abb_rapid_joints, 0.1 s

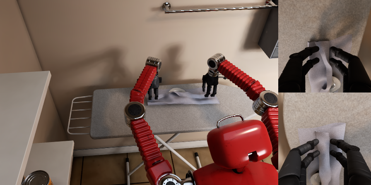R joints 111 11 -88 47 94 -99 -142, 701 -113 920, 2 0 -100, -100 4 -2, 29, tips 19 -23 147, 18 22 146, -18 22 147, -18 -22 147. L joints 112 22 -90 49 -86 98 26, 708 225 921, 2 -1 -100, 100 -3 2, 29, tips 19 22 147, 18 -23 146, -18 -22 146, -18 22 147. Torso joints 271. Camera -333 380 1944, 72 -5 -69, -8 -100 -1
T_ROB_R: MoveAbsJ [111.1,10.9,-87.9,46.6,93.7,-98.6,-141.7], vmax, fine, tool0;
T_ROB_R: g_MoveTo 28.8;
T_ROB_R: Set_thumb [18.5,-22.5,147.0];
T_ROB_R: Set_index [18.4,22.3,146.5];
T_ROB_R: Set_middle [-18.4,22.3,146.5];
T_ROB_R: Set_ring [-18.4,-22.0,146.7];
T_ROB_L: MoveAbsJ [111.8,22.2,-89.8,49.4,-85.5,98.5,25.7], vmax, fine, tool0;
T_ROB_L: g_MoveTo 28.6;
T_ROB_L: Set_thumb [18.6,22.1,146.8];
T_ROB_L: Set_index [18.4,-22.6,146.4];
T_ROB_L: Set_middle [-18.4,-22.4,146.4];
T_ROB_L: Set_ring [-18.4,22.4,146.6];
Set_torso [270.6];

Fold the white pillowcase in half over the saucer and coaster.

T_ROB_R: MoveAbsJ [111.4,12.3,-87.3,55.0,91.7,-95.5,-135.0], vmax, fine, tool0;
T_ROB_R: g_MoveTo 28.6;
T_ROB_R: Set_thumb [18.5,-22.6,147.0];
T_ROB_R: Set_index [18.4,22.6,146.5];
T_ROB_R: Set_middle [-18.4,22.8,146.6];
T_ROB_R: Set_ring [-18.4,-21.9,146.8];
T_ROB_L: MoveAbsJ [112.2,25.5,-89.3,60.3,-87.0,94.7,33.2], vmax, fine, tool0;
T_ROB_L: g_MoveTo 28.5;
T_ROB_L: Set_thumb [18.7,21.6,146.5];
T_ROB_L: Set_index [18.4,-23.0,146.3];
T_ROB_L: Set_middle [-18.4,-22.9,146.3];
T_ROB_L: Set_ring [-18.4,22.9,147.2];
